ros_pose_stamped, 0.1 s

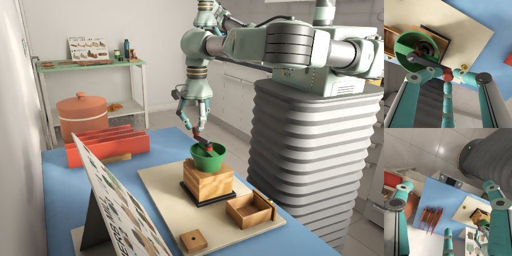R 314 -323 376, 0 0 -100, 0 100 0, 142, tips 0 -82 147, 71 41 147, -71 41 147. L 494 35 194, 2 2 -100, 86 -51 0, 24, tips 0 20 146, 18 -10 146, -17 -10 146. Base. Camera 794 777 513, -33 -86 -38, -93 36 0
right_pose: {position: {x: 0.3138, y: -0.3226, z: 0.3764}, orientation: {x: 0.000, y: -1.000, z: 0.000, w: 0.001}}
right_gripper: {position: 0.1421}
right_thumb: {thumb_x: 0.0000, thumb_y: -0.0818, thumb_z: 0.1467}
right_index: {index_x: 0.0707, index_y: 0.0408, index_z: 0.1467}
right_middle: {middle_x: -0.0707, middle_y: 0.0408, middle_z: 0.1467}
left_pose: {position: {x: 0.4938, y: 0.0347, z: 0.1944}, orientation: {x: -0.869, y: -0.494, z: -0.014, w: 0.006}}
left_gripper: {position: 0.0243}
left_thumb: {thumb_x: 0.0000, thumb_y: 0.0195, thumb_z: 0.1458}
left_index: {index_x: 0.0180, index_y: -0.0104, index_z: 0.1462}
left_middle: {middle_x: -0.0174, middle_y: -0.0101, middle_z: 0.1458}
base: {forward: 0.0000, left: 0.0000, turn_left: 0.000}

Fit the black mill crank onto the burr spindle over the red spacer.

right_pose: {position: {x: 0.3138, y: -0.3225, z: 0.3764}, orientation: {x: 0.000, y: -1.000, z: -0.001, w: 0.001}}
left_pose: {position: {x: 0.4937, y: 0.0348, z: 0.1948}, orientation: {x: -0.869, y: -0.494, z: -0.014, w: 0.006}}
left_gripper: {position: 0.0444}
left_thumb: {thumb_x: 0.0000, thumb_y: 0.0307, thumb_z: 0.1460}
left_index: {index_x: 0.0258, index_y: -0.0152, index_z: 0.1464}
left_middle: {middle_x: -0.0269, middle_y: -0.0159, middle_z: 0.1460}
